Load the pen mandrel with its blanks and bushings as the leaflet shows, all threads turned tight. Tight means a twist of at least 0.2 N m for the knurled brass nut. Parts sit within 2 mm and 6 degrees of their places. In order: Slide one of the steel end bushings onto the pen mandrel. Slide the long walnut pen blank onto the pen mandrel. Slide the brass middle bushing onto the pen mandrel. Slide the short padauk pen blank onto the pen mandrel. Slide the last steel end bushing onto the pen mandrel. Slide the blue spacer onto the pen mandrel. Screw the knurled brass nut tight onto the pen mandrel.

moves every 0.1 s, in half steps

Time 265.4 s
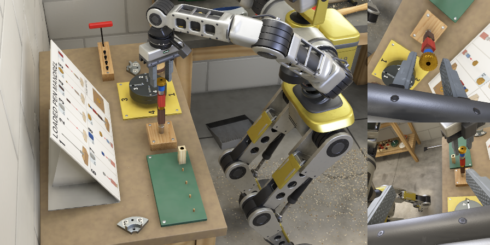C541 R495689607537554424408511463110e508708690 L489731554500600500418500442038e556675527

hold
hold
hold
L498500499500524500500
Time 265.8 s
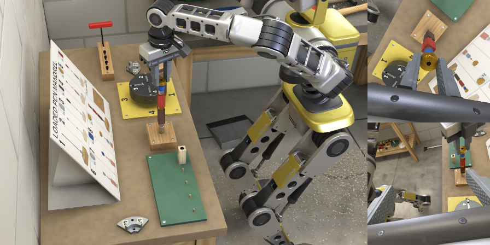C541 R495689607537554424408511463110e508708690 L489731554500600500418500442025e556675527

L498500499500566500500
L498500499500594500500
L498500499500604500500
L498500499500604500500
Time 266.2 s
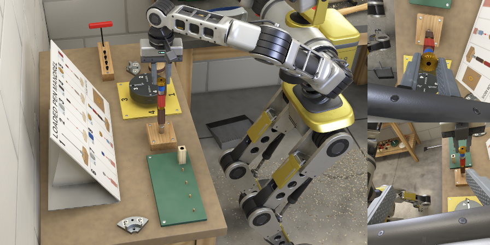C541 R495689607537554424408511463110e508708690 L489731554500600500400500501025e555679524

L498500499500604500500
L498500499500604500500
L498500499500604500500e495512491
L498500499500604500500
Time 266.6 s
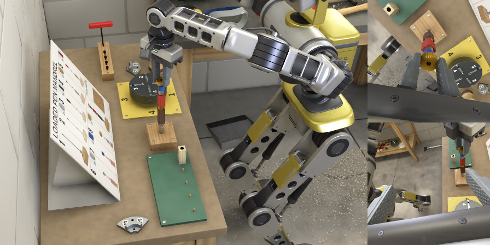C541 R495689607537554424408511463110e508708690 L489731554500600500430500572025e553682522

L498500499500606500500
L498500499500606500500
L498500499500604500500
L498500499500604500500
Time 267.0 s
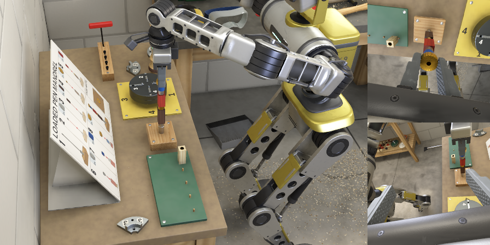C541 R495689607537554424408511463110e508708690 L489731554500600500503500600025e552686520

L498500499500604500500e495510496
L498500499500604500500
L497500500500604500500
L497500500500604500500
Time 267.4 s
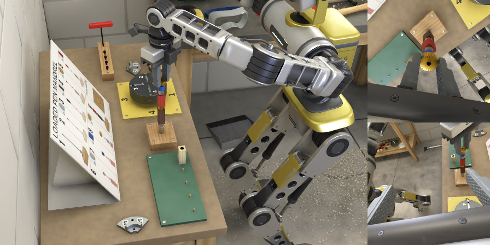C541 R495689607537554424408511463110e508708690 L489731554500600500573500568025e550688519

L497500500500604500500
L498500499500604500500
L498500499500604500500
L498500499500604500500e498506499
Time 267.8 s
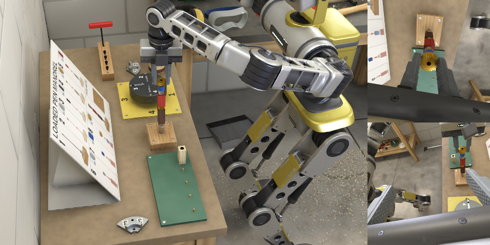C541 R495689607537554424408511463110e508708690 L489731554500600500600500496025e549692518

L500500500500604500500
L500500500500604500500
L500500500500604500500
L500500500500604500500
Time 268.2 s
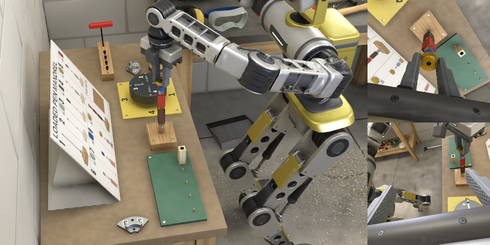C541 R495689607537554424408511463110e508708690 L489731554500600500567500426025e548694517

L500500500500604500500
L500500500500604500500
L500500500500604500500
L500500500500580500500e500502500
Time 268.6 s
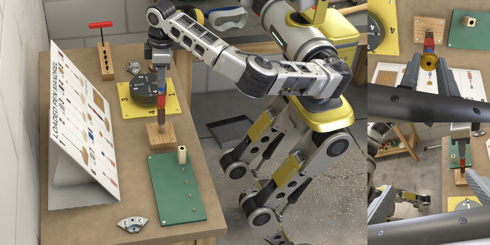C541 R495689607537554424408511463110e508708690 L489731554500600500495500400025e547696517

L500500500500538500500
L500500500500510500500
hold
hold
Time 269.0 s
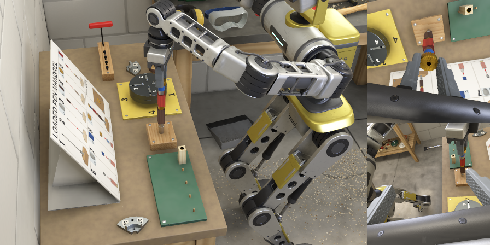C541 R495689607537554424408511463110e508708690 L489731554500600500478500403025e548696517

L498500499500500500513
hold
L500500500
hold
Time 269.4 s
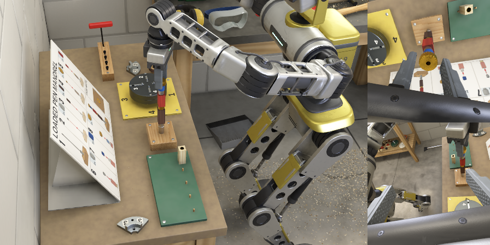C541 R495689607537554424408511463110e508708690 L489731554500600500478500403038e548696517

L500500500500476500500
L500500500500434500500
L500500500500406500500
L500500500500398500500
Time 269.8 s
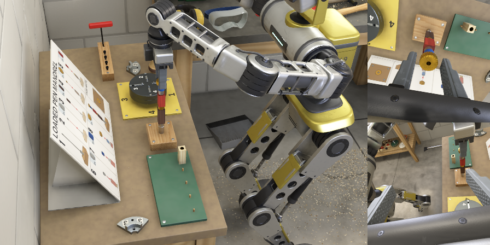C541 R495689607537554424408511463110e508708690 L489731554500600500529500404038e548695517

L500500500500396500500
L500500500500396500500e507486501
L500500500500396500500
L500500500502396501500
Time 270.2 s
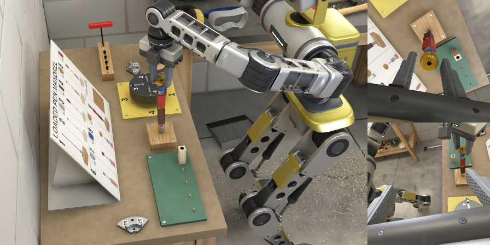C541 R495689607537554424408511463110e508708690 L489731554500600500589500454038e549693518

L500500500502396501500
L500500500500396500500
L500500500500396500500
L500500500500396500500e507482504
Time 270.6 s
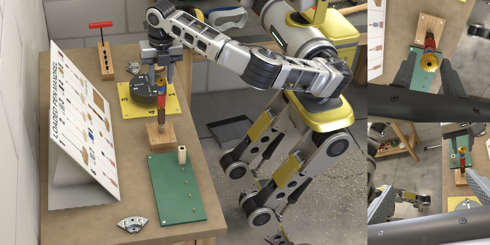C541 R495689607537554424408511463110e508708690 L489731554500600500595500531038e550691518

L500498500500396500500
L502498501500396500500
L500500500500396500500
L500500500500396500500
